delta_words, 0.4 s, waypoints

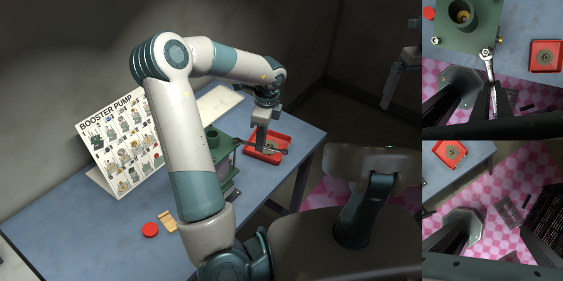R 549 669 854, 0 100 1, 99 0 14, 128. L 149 822 838, 0 100 0, 34 0 94, 13. Base. Camera 1088, 0 69 72, 100 0 0

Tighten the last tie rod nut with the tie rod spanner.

R right 0 tipaway 0 L left 22 down 1 near 33 cw 30 close 12 B500500500
